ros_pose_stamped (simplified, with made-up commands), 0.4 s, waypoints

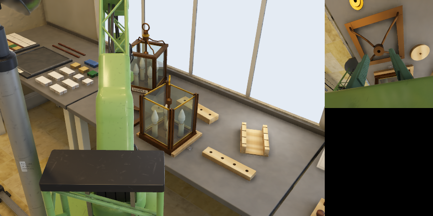R 787 51 112, 0 1 -100, 75 -66 0, 52. Base. Camera -706 -120 1029, 84 -1 -54, -1 -100 2
pose: {position: {x: 0.7870, y: 0.0515, z: 0.1122}, orientation: {x: -0.911, y: -0.412, z: -0.001, w: 0.003}}
gripper: {position: 0.0520}
base: {forward: 0.0000, left: 0.0000, turn_left: 0.000}

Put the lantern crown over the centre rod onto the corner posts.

pose: {position: {x: 0.7861, y: 0.0511, z: 0.0717}, orientation: {x: -0.911, y: -0.412, z: -0.001, w: 0.003}}
base: {forward: 0.0000, left: 0.0001, turn_left: 0.000}
